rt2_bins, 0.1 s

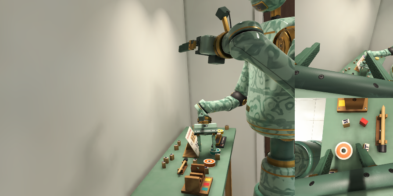R 333 -9 81, -1 54 -84, 100 3 0, 56. L 362 366 549, 48 -88 -7, -87 -45 -20, 110. Base. Camera 399 1176 553, 17 -97 -17, -98 -15 -9

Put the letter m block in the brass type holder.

0 128 128 128 128 128 128 126 128 128 128 128 128 128 0 131 142 128
